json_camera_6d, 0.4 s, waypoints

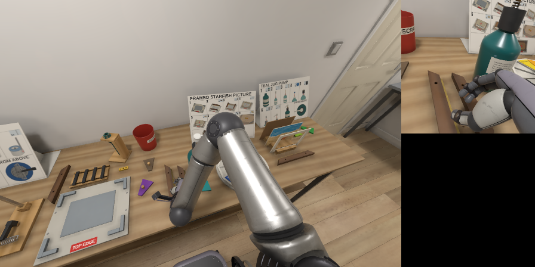R -117 236 628, -54 34 77, 48 -62 61, 21, tips 13 23 104, 20 56 105, 5 57 105, -8 33 55. Base. Camera 698, 0 -70 -71
{"arm": {"position": [-0.117, 0.236, 0.628], "rotation": [-0.692, -0.702, -0.168, 0.485, -0.624, 0.613], "gripper": 0.021, "thumb": [0.013, 0.023, 0.104], "index": [0.020, 0.056, 0.105], "middle": [0.005, 0.057, 0.105], "ring": [-0.008, 0.033, 0.055]}, "base": [0.000, 0.000, 0.000]}

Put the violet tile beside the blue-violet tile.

{"arm": {"position": [-0.157, 0.225, 0.636], "rotation": [-0.780, -0.497, -0.382, 0.107, -0.706, 0.700], "gripper": 0.020, "thumb": [0.013, 0.023, 0.104], "index": [0.020, 0.055, 0.105], "middle": [0.005, 0.056, 0.105], "ring": [-0.008, 0.033, 0.056]}, "base": [0.000, 0.000, 0.000]}
